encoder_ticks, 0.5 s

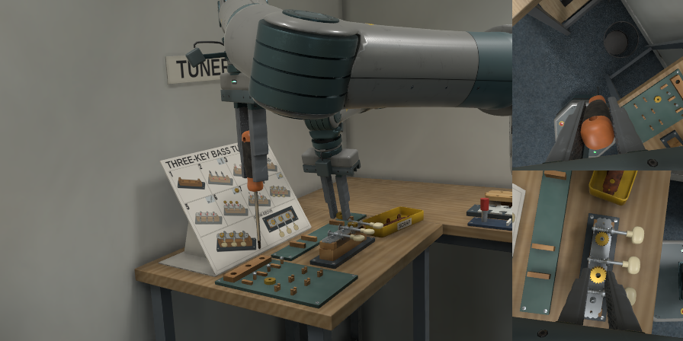R joints 83 22 -95 109 -97 100 6, 518 -101 106, -4 -26 -96, -99 14 0, 23. L joints 97 63 -79 118 101 -104 111, 503 350 299, -1 -1 -100, 80 -59 0, 33. Torso joints 788. Base. Camera 67 1153 475, 47 -86 -19, -88 -46 -6
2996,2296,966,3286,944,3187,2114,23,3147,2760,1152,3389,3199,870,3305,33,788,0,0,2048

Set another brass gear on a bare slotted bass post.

2970,2293,949,3273,913,3168,2110,0,3148,2760,1152,3389,3199,870,3306,23,788,0,0,2048
